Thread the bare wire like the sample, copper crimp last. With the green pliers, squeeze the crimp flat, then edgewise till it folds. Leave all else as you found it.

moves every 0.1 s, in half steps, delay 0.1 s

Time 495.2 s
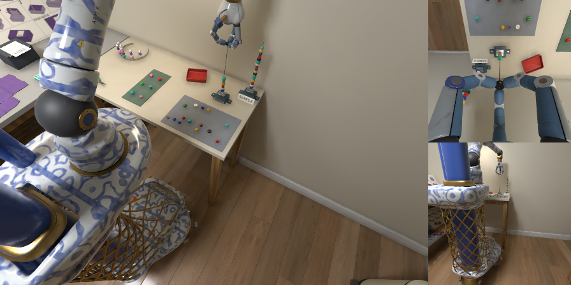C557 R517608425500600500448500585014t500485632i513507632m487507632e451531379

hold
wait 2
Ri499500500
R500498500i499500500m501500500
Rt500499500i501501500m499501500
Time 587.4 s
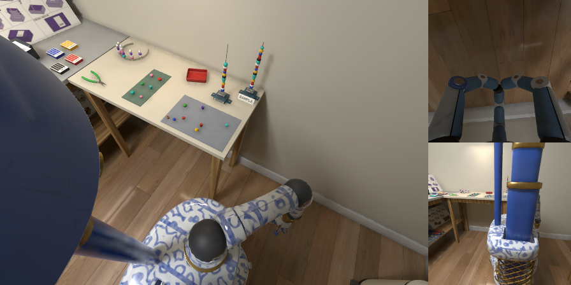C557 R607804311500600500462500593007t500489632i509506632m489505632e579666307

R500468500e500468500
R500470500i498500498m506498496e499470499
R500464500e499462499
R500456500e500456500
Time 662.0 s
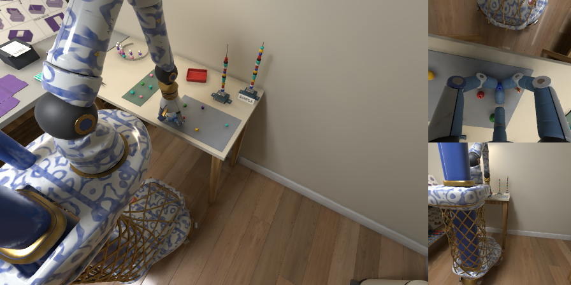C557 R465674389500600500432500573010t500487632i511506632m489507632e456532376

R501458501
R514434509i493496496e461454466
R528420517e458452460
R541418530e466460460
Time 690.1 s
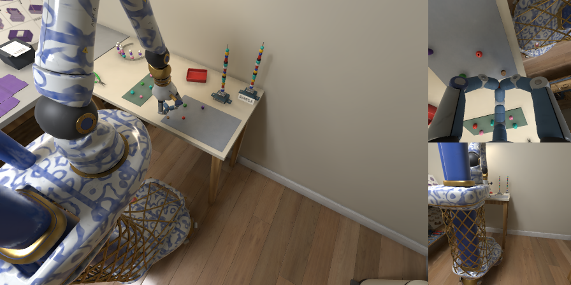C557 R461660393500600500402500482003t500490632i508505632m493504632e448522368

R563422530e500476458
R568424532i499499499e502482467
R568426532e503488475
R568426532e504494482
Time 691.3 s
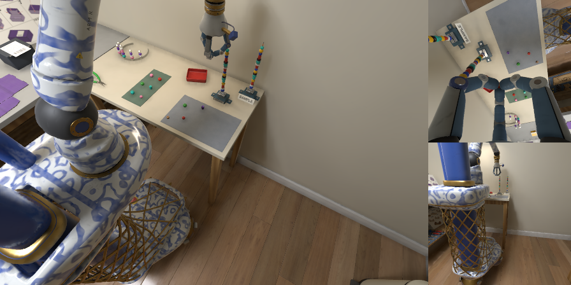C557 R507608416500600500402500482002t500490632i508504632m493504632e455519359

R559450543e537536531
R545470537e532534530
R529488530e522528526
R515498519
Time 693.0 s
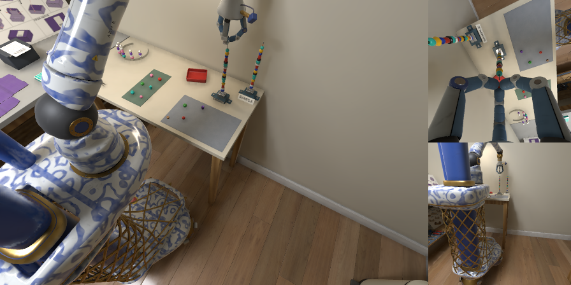C557 R517604425500600500402500482002t500490632i508504632m492504632e463528366

R500512500
R500512500
R500512500
R500512500
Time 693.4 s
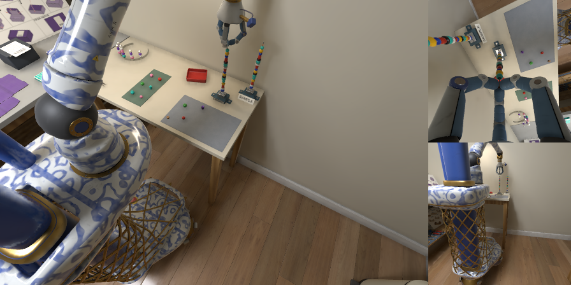C557 R517608425500600500402500482002t500490632i508504632m492504632e463528367

hold
Rt500501499i499500499
hold
hold
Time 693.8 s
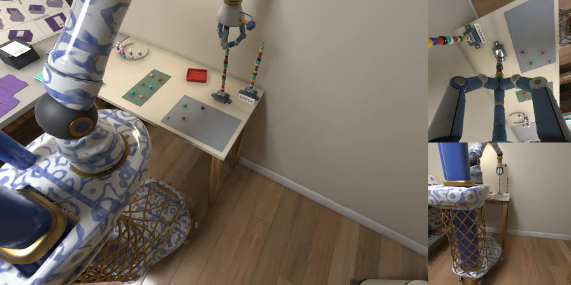C557 R517609425500600500402500482002t500490632i508505632m492504632e463529367

Ri499500500
R500498500t500500501i500499500
Rt500499500i501500500m499501500
R500496500t500498500i502501500m498501500
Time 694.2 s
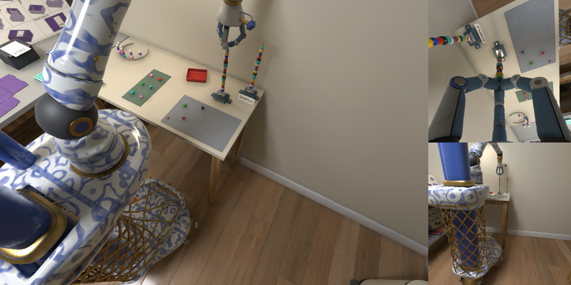C557 R517609425500600500402500482003t500490632i508505632m492504632e463528367

Rt500497500i503501500m497502500
Rt500496500i503502500m497502500
R499498499t500491500i508504500m491505500
Ri508504500m492505500
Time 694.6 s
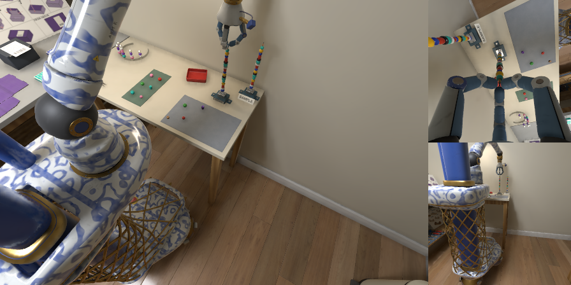C557 R517608425500600500402500482010t500486632i511506632m489506632e463528367

hold
Rt500498501i503502501
hold
hold
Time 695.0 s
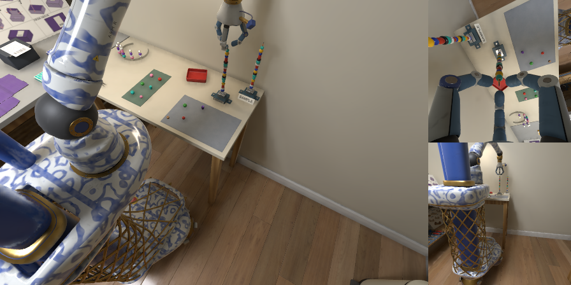C557 R517608425500600500402500482025t500479633i518510632m482510632e463528367

R500480500t500498500i502501500m498501500
R497462500t500492500i507504500m493504500
R484464501501510501500t500488502i512507503m489507503
R467476507501522501500t500489503m490506503
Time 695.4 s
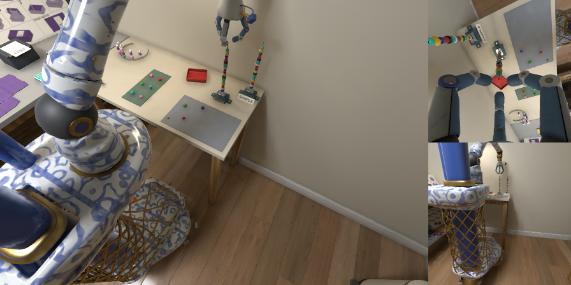C557 R515603425500600500401500485038t500472633i523513633m477513633e462527365

R445492512500530500500
R429506514500536500500
R435510511500536500500
R450512509499534501500
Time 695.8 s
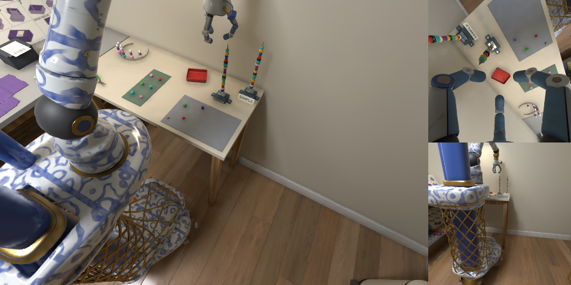C557 R502603428501600501401500511052t500466636i530517635m471517635e454522364

R456516510499542501500t500500499
R448518509500550500500
R435522511501556501500t500499500
R426528514501560501500t500500501
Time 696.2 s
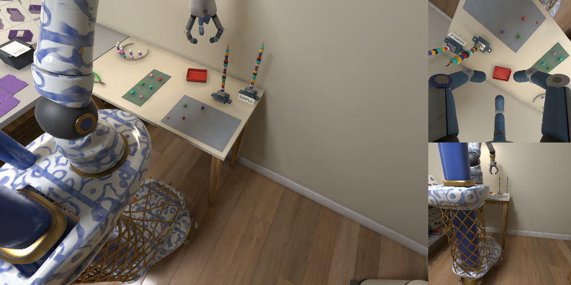C557 R492606429500600500409500540052t500466635i530517635m471517635e449520365

R421530516500560500500
R419530515500560500500
R419530515500560500500
R422530515500558503500
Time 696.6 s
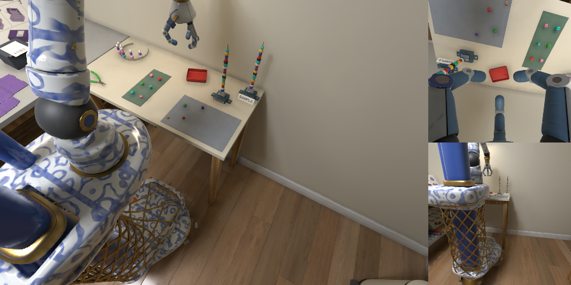C557 R475613432501600500436500577052t500466636i530517635m471517635e441518366

R418530516500560503500e457502514
R419530515500560500500
R419530515500560500500
R421530516501560501500
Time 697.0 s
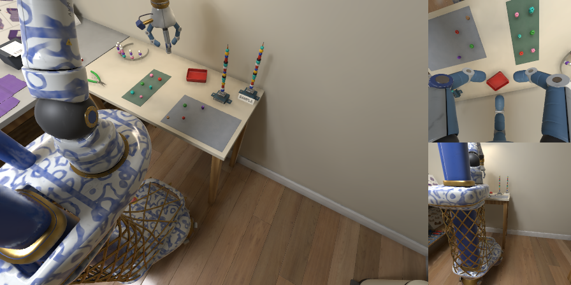C557 R455621436500600500482500598052t500466636i530517635m471517635e429519369

R421530516501558501500
R419532515500560500500
R419530515500560500500
R419530515501560501500
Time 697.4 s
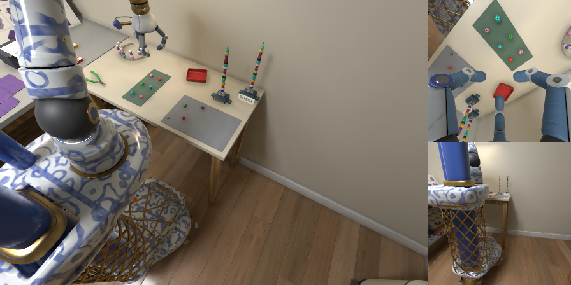C557 R439627438501600500521500598052t500466636i530517635m471517635e423520371

R421530513501558501500
R421530516501558501500
R419530515501560501500
R421530516501560501500
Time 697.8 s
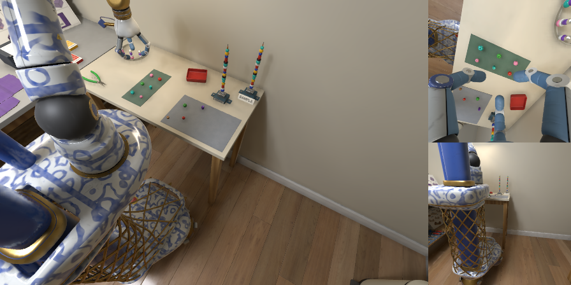C557 R421634441500600500562500579052t500466636i530517635m471517635e412524375

R419530515501560501500
R419530515500560500500e439532512
R419530515501558501500e438534511
R418530516501558501500
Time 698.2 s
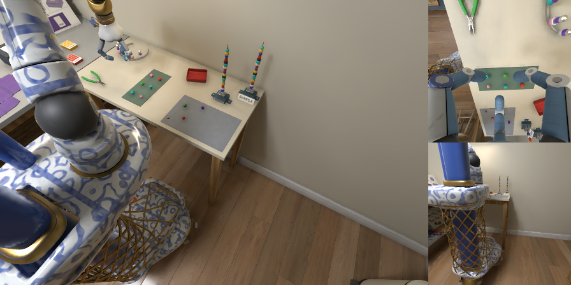C557 R401641445500600500592500538052t500466636i530517635m471517635e397532378

R419530515501560501500
R421530513501560501500
R421530513501558501500
R421530516501558501500
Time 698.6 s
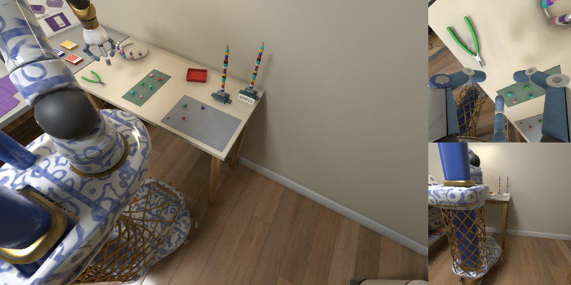C557 R384648448500600500600500494052t500466636i530517635m471517635e384541380

R422530515500558500500
R426528514501556501500
R445522509501550501500
R465520507501542501500
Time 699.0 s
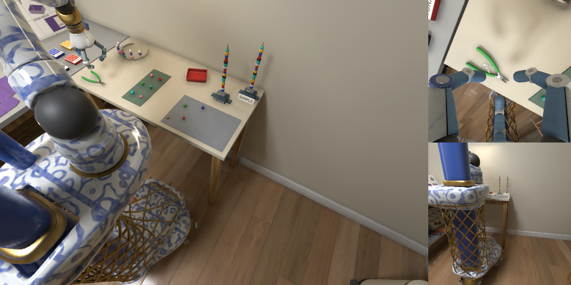C557 R368654450500600500589500454052t500466636i530517635m471517635e375551380

R472534505501526501500
R474548505
R484548504
R494540500
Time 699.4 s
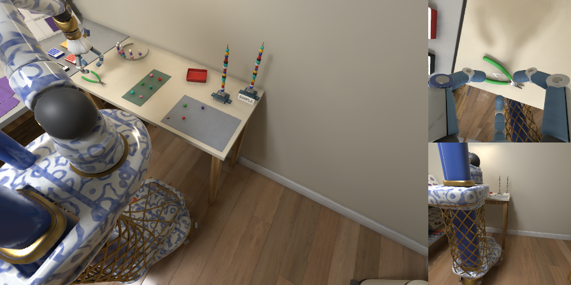C557 R363663452500600500583500444052t500466636i530517635m471517635e372559382

R499522499
R500506500
hold
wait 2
R496508493
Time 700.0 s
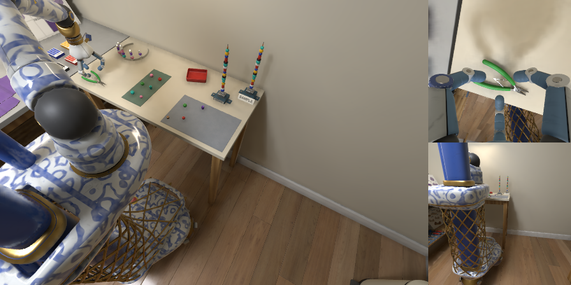C557 R363666451500600500583500444052t500466636i530517635m471517635e372561383

R492516486500498500500
R490524484
R493530487
R497528494
